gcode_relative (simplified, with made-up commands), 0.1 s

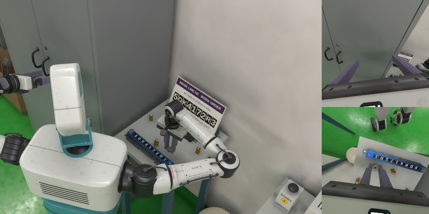R 392 -269 100, 0 0 -100, 38 92 0, 25. L 392 257 404, 85 -38 -37, -26 -90 34, 128. Base. Camera -614 -406 1405, 68 13 -72, 24 -97 5

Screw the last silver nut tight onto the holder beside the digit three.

T1 G91 G1 X-7.3 Y-1.5 Z0.0 A0.1 B0.2 C10.7 S0.0
